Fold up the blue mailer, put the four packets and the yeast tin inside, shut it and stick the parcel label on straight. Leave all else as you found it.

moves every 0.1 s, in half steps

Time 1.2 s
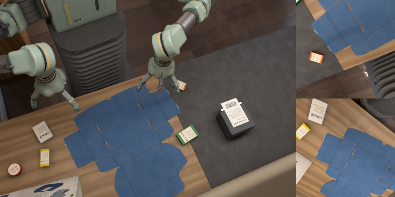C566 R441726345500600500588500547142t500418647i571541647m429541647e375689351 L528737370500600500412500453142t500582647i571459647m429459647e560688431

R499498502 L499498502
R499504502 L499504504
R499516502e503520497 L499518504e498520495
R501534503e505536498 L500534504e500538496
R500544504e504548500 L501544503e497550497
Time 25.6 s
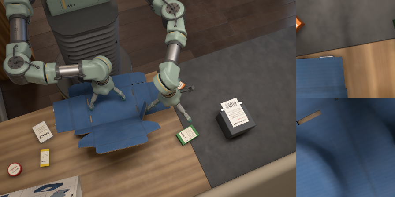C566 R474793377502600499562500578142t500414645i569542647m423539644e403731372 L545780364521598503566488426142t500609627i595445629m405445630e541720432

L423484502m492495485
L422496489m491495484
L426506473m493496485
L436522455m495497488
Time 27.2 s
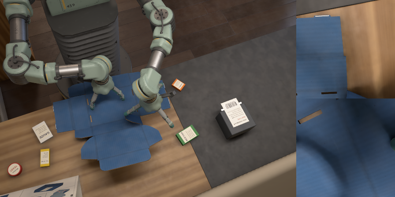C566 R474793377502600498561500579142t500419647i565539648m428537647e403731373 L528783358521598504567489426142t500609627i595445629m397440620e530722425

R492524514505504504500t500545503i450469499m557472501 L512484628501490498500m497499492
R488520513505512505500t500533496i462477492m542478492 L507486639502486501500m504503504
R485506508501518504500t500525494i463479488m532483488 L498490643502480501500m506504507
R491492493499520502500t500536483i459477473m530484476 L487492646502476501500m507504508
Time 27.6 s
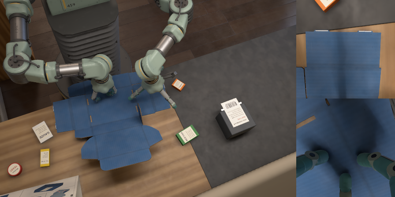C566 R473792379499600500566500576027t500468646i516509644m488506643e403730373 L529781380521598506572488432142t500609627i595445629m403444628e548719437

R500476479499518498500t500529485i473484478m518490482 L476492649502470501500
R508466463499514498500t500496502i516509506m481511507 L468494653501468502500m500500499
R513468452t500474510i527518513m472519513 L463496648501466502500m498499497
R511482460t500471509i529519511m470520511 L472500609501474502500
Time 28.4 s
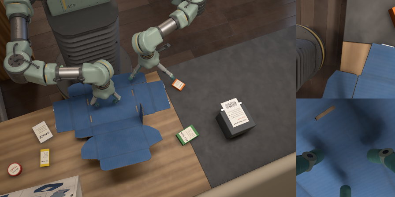C566 R475788371500600500571500570067t500459646i536521646m464521646e404727373 L524781407518598510585489448142t500609627i595445629m408447633e561721452

Rt500499500
L496496505
R501496498 L494496515500496500500
R504496487 L487500534500492500500
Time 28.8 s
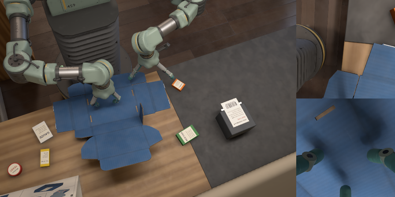C566 R475788371500600500571500570068t500458646i536521646m464521646e404727373 L524781407518598510585490448142t500609627i595445629m408447633e561721452

R509494469 L473510569498482501500
R515496452 L460524599497474503500
R520498441 L449540617496468505500
R526502437 L444558613493466509500
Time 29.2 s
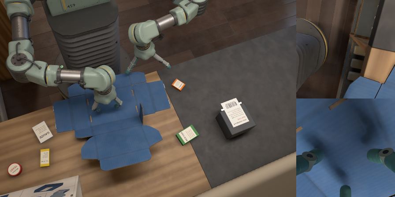C566 R477788364500600500571500570068t500458646i536521646m464521646e407727373 L518785421515598511591490460142t500609627i595445629m408447633e564725456

R526510437 L443580594493468511500
R524518444 L445600566493470511500
R514526463 L449612536493474511500
R508530479 L457610507491476510500
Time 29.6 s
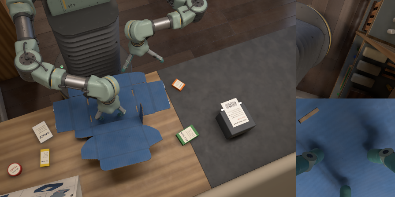C566 R481791356500600501571500570068t500458646i536521646m464521646e412728375 L510799431509599509596493474142t500609627i595445629m408447633e566739459

R500532492 L467590478492482508500
R498530499 L477564463492486506500
R498524501 L486536467495492505500
Rm499501501 L493518479
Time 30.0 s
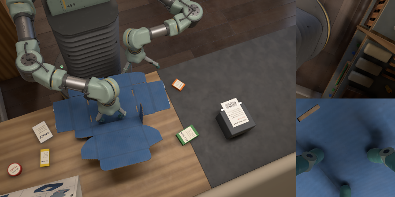C566 R481792355501600500571500570068t500458646i537521645m464520646e413729375 L507809426505600506598496482142t500609627i595445629m408447633e564749459

Rt500500501i500500501
Ri500500502
Ri500501502
hold
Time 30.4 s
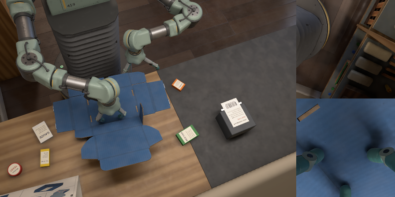C566 R481792355500600500571500570068t500458646i537521646m464520646e414729375 L506810426505600505598496482142t500609627i595445629m408447633e564750459

Rm498502502
Ri500501502
L499496498
hold
hold
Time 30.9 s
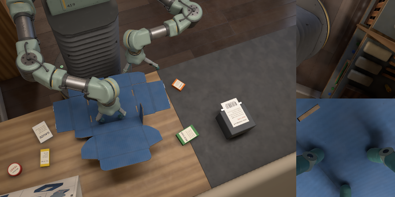C566 R481792355501600500571499570067t500458647i537521646m465520646e414729375 L506810425505600505598496482142t500609627i595445629m408447633e564750459

Rm497503501
hold
Ri500502502
hold
Rm496503501
L493482494500498500500
L490462485500496500500
L485442479500492500500
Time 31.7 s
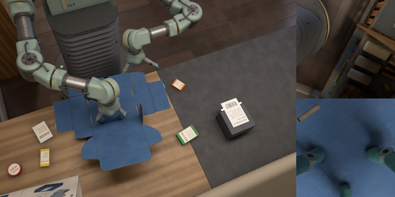C566 R481792355500600501571499570067t500458647i536521646m464520646e414729375 L506807424505600505599496483142t500609627i595445629m408447633e563749458

L483430479500488500500
Rm495504502 L483424481500486500500
Ri500502502 L483420479500482500500m494498493
L480416476500478500500m491497490
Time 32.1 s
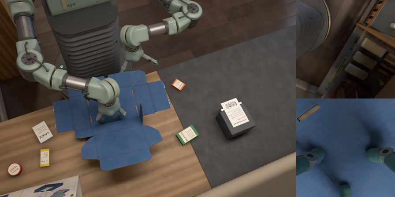C566 R481792355501600500571499570067t500458647i536521647m464520647e414729375 L503797422504600506599496490142t500609627i595445629m412447636e562744454

L478418475499476502500m489496487
Rm495504501 L477430463495472503500m488496485
L481448449490470506500m489496485
Rm494504501 L489474435485470508500m488496483
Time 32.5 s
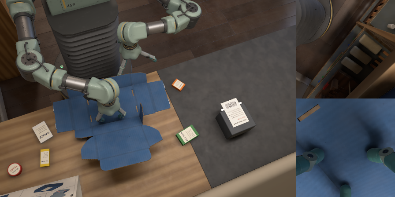C566 R481792355501600501571499570067t500458647i536521647m464520647e414729375 L500787417503600505600497503142t500609627i595445629m408446633e559739449

Rm494505501 L498496425481476509500m487495480
L511514424481486507500m485494479
L521524433486498506500m486495480
L534512466493516502500m491498485
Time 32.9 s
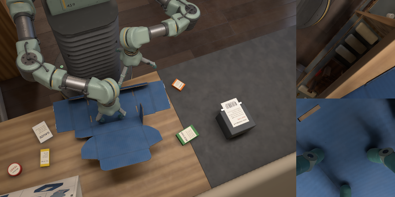C566 R481792355501600501571499570067t500458647i536521647m464521647e414729375 L501788408499600497600501509142t500609627i595445629m400442624e558741448

Ri500503501m494505501 L548492507502534499500m495499489
L560480537505548495500m497500491
L568482554510556494500m498500493
Rm493505501 L576500554510560492500m499501494
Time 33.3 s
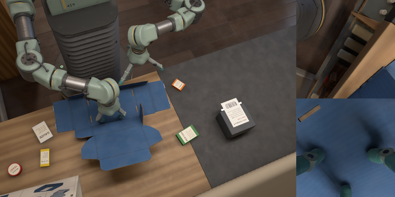C566 R481792355501600500571499570067t500459647i536521646m464521646e414729375 L508787410500600498599500489142t500609627i595445629m395440617e563737454

L582514550513560491500m500501495
Ri501502502 L589522539522558489500m500501495
L594514522527554487500m500500494
Rt500498500 L595506508535548485500m501500498
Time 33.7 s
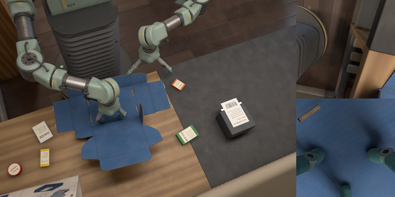C566 R481792355500600500571499570068t500458647i536521646m464521646e414729375 L523789417506600507590498456142t500609627i595445629m395442619e568733463

L596498497541542480500m506502506
Ri501502502 L576494494533532484500m507502508
L549494495522520487500m506502506
Lm503501502
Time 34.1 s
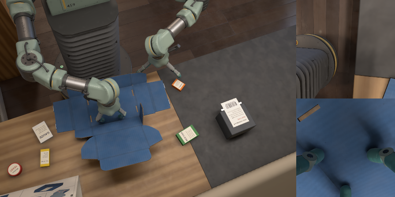C566 R481792355501600501571499570068t500458646i536521646m464521646e414729375 L535789417515596522582500442142t500609627i595445629m404445629e567725461

hold
hold
Rt500499501
Rm493505502 L499498498500500500500
L507494481500508506500
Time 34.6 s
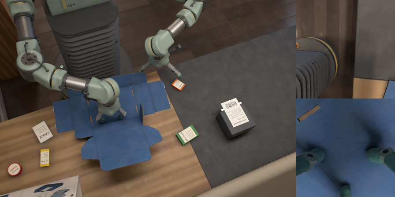C566 R481792355501600501571499570068t500458647i536521647m463521646e414729375 L535789417517596522581500441142t500609627i595445629m405445629e566724460

Rm494504502 L519492460501518513500
L529488440499526520500
L532488428497526526500
L523486425493520527500
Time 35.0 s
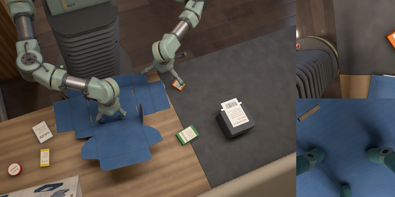C566 R481792355501600500571499570068t500458647i536521647m463521647e414729375 L539787409509597520573507432142t500609627i595445629m405445629e566724459

L507486423489510526500
L485484427485504519500
L467480433479500509500
Ri501503501m494504501 L448480442475500499500m499500499
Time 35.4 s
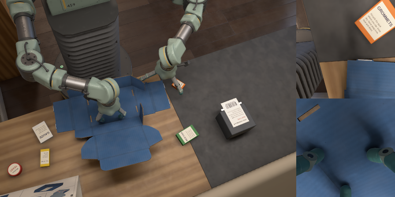C566 R481792355501600500571499570068t500458647i536521647m463521647e413729375 L537785398501599513570509429142t500609627i595445629m406445630e564724456

L434484453474500495500
L424492469479500494500m497499497
L417500483485500496500m496499497
Rt500498500 L418512504m495498496
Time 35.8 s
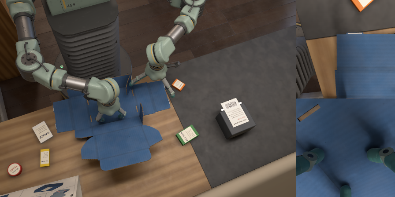C566 R481792355501600500571499570068t500458647i536521646m463521647e413729375 L528784393504600503570499429142t500609627i595445629m406446630e561725452

L421520522
L452508516
L489484495
Rm495503501 L525458470
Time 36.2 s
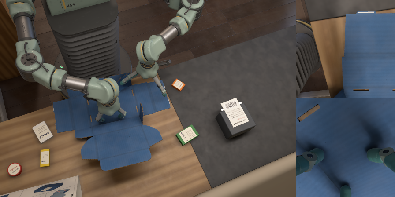C566 R481792355501600500571499570068t500458646i536521646m463521647e413729375 L520785394504600501570498429142t500609627i595445629m402444627e560727450

Ri502503502 L541444455
L539428455m501500501
Ri502504502 L528412460m502500501
L516420471
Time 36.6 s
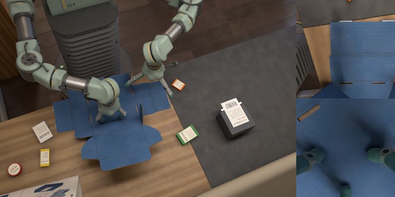C566 R481792355501600500571499570068t500458646i536521646m463521646e413729375 L525775388504600501570498429142t500609627i595445629m404444628e558720448

L507444483m501501501
hold
hold
hold
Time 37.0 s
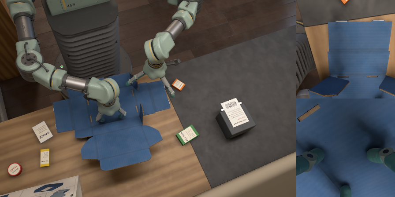C566 R481792355501600501571499570068t500458646i536521646m463521646e414729375 L526770386504600501570498429142t500609627i595445629m404445628e556716447

hold
hold
R497506510498488501500t500495500i504505502m493504501 L500496506499498502500t500497502i498502502m503501502
R498492516498474501500t500485500i513511501m484509500 L503492513499496502500t500489509i489506508m511506508
R498490529498452501500t500474499i524516500m474515499 L505486520499494502500t500488510i488507508m511506508
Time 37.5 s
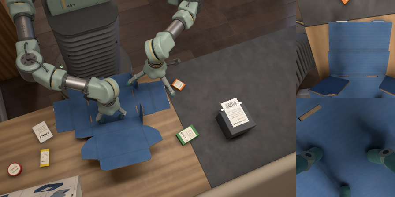C566 R481792355500600500568500573075t500453647i536523647m459523647e413729375 L526769386503600501571498429142t500605630i592447631m408447631e557716448

R499490541499432502500t500475500i536521497m467520496 L506484524499494502500t500488510i489506508m511506508
R497492549500418500500t500477500i540522491m476514497 L503480528499494502500t500489508i491505507m509505507
R496492551500410500500t500484500i523512495m488508499 L503480528499494502500t500489508i490506508m511506509
R497496549500408500500i505501500m498501501 L503482526500494500500t500489507i490506508m511506508
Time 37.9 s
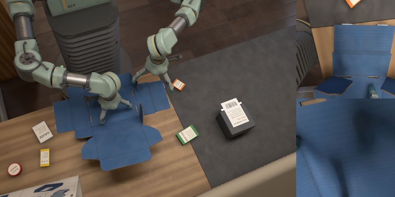C566 R481791361500600500537500593142t500422647i578547642m427542644e412727375 L527767390502600501573499432142t500590642i580454641m420454641e559715451

R497498547500408500500t500495499i494495504m502499502 L504484524500494500500t500490505i489506506m512507506
R499500548500408500500t500498500i493494504 L504484524500494500500t500491502i489506503m513508503
R497498549500412500500i496497502 L504484524499494502500t500493500i489507501m511506501
R491498556500432500500 L503482526499494502500t500495500i489506500m510506500
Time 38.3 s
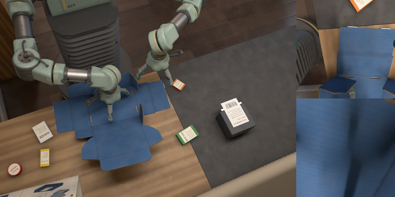C566 R481792368500600500491500600142t500417646i572542646m429541646e412724375 L528765393502600501575499434136t500578647i566462647m436463647e561714454

R482498564500456500500t500501500 L503482526499494502500t500497500i490506500m510506500
R473500569500472500500 L503482526499494502500t500495500i490506500m510506500
R466500571501480498500 L504482524499494502500t500490500i489506500m510506500
R465500567501480498500 L504482524499494502500t500490500i490506500m510506500
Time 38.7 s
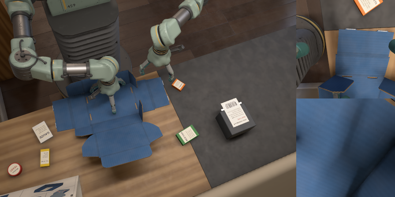C566 R479792377500600499470501595142t500418646i572541646m429541646e409723374 L529763397501600500577500436113t500571647i553469647m447470647e563713457

R466498561502482501500 L504482524500494500500t500490500i489506500m510506500
R474498549502486501500 L504484524500494500500t500491500i489506500m510506500
R480498534502490501500 L502484523500494500500t500491500i490506500m510506500
R488498520 L501488519t500491500i496503500m504502500
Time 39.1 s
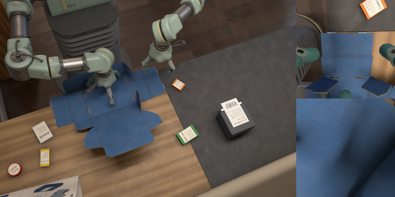C566 R475792385500600500462500593142t500418646i572541646m429541646e406723373 L530761400500600500579500439086t500559647i541476647m459476647e564712460

Lt500490500i496503500m504502500
Lt500490500m503501500
R497498503 Lt500490500
Lt500496500i493504499m507504499
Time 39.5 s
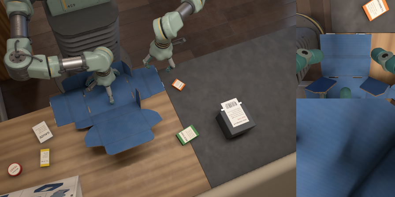C566 R474792386500600500461500592142t500418646i572541646m429541646e405723373 L530760401500600500580500440072t500546647i537479647m463478647e565712461

Lt500487498i481510495m519511495
Lt500497500i497502500m503502500
Lt500499500i506497501m494497501
hold
